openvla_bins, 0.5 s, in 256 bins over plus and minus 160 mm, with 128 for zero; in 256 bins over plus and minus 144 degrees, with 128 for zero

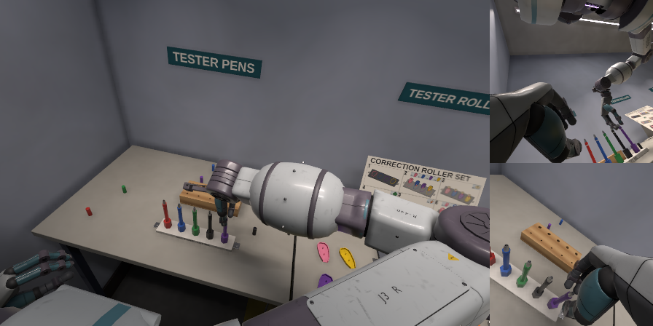R -63 175 773, -9 86 50, 16 -49 86, 22, tips 21 37 153, 34 79 155, 9 79 155. L -470 280 616, 71 -12 69, -28 86 43, 30, tips 22 -33 154, 30 -83 155, 6 -84 154. Base. Camera 1598, 8 -80 -60

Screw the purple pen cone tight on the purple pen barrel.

130 126 126 131 99 106 47 128 128 128 128 128 128 128 128 128 128 128 128 128 128 128 64 128 128 128 128 128 128 128 128 128 128 128 128
